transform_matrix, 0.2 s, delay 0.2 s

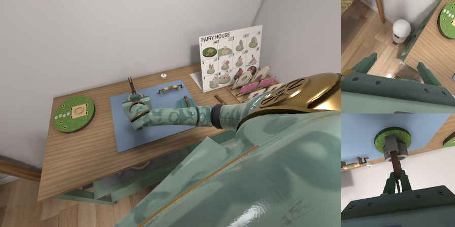R 543 -227 117, 82 -35 -46, 39 92 0, 15. L 469 337 170, 45 -1 -89, -1 -100 0, 110. Base. Camera 110 -50 592, 43 -40 -81, -68 -73 0
right matrix: -0.420 0.389 0.820 0.543 0.175 0.921 -0.348 -0.227 -0.890 -0.002 -0.455 0.117; gripper: 0.015
left matrix: 0.894 -0.005 0.448 0.469 -0.003 -1.000 -0.006 0.337 0.448 0.004 -0.894 0.170; gripper: 0.110
base: 0.000 0.000 0.000

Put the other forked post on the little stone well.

right matrix: -0.421 0.389 0.820 0.544 0.174 0.921 -0.348 -0.227 -0.890 -0.004 -0.455 0.109; gripper: 0.044
